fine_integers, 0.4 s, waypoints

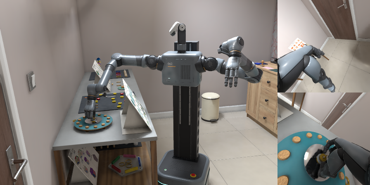R 543 -518 39, 0 -2 -100, 97 23 0, 18, tips 17 22 107, 26 70 109, 6 44 74, -13 40 65. L 476 375 349, 0 0 -100, -100 0 0, 96, tips 17 13 122, 29 -106 123, 6 -107 125, -18 -107 121. Base. Camera 1896 460 736, -87 -39 -30, -39 92 -5
54348,-51788,3853,19447,24487,-219,1792,1683,2232,10719,2605,6987,10927,560,4360,7381,-1312,4008,6546,47639,37451,34934,22207,-22219,10,9600,1684,1262,12196,2906,-10596,12350,560,-10688,12460,-1799,-10703,12099,0,0,0

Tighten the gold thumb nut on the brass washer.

54637,-51446,3853,11278,29215,-208,1832,1695,2239,10714,2579,7005,10933,560,4353,7410,-1316,4026,6635,47660,37453,34842,22204,-22221,1,9600,1684,1261,12196,2906,-10596,12350,560,-10688,12460,-1799,-10703,12098,-11,-2,-1
